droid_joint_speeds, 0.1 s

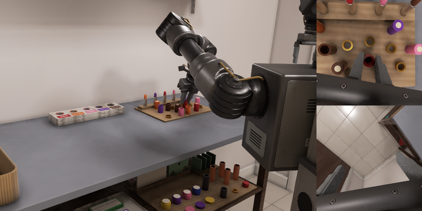R joints 141 16 -142 68 -84 56 122, 572 -311 263, 0 0 -100, 0 100 0, 110. L joints 118 19 -126 90 -62 2 -4, 660 224 48, 39 12 -91, 29 -96 0, 23. Torso joints 548. Base. Camera -761 623 460, 94 -18 -29, -17 -98 5

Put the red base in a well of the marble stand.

[0.00, -0.02, 0.00, -0.01, 0.00, 0.01, 0.00, 0.00, 0.27, 0.29, 0.01, 0.13, -0.13, 0.15, -0.17, 1.00, 0.000, 0.000, 0.000, 0.00]
